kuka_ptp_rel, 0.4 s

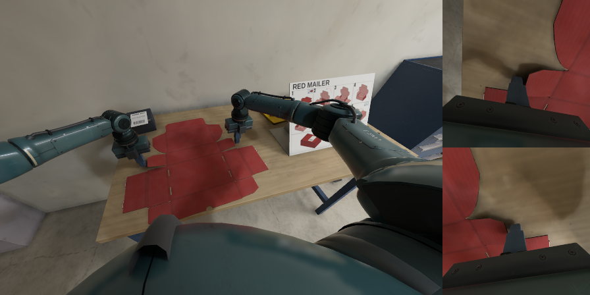R joints 73 37 -83 67 79 -82 32, 565 -263 21, 0 0 -100, -2 -100 0, 0. L joints 82 24 -99 66 88 -76 43, 565 158 21, 0 0 -100, 0 -100 0, 0. Torso joints 373. Base. Head -19 46. Camera 106 -26 502, 66 -23 -72, -32 -95 0

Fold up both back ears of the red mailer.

R: PTP_REL {A1 1.27, A2 -1.43, A3 0.49, A4 1.33, A5 0.04, A6 -2.02, A7 2.56}
R: GRIP(1.2)
L: PTP_REL {A1 1.09, A2 -2.17, A3 0.84, A4 -0.22, A5 0.29, A6 -1.79, A7 1.77}
L: GRIP(0.1)
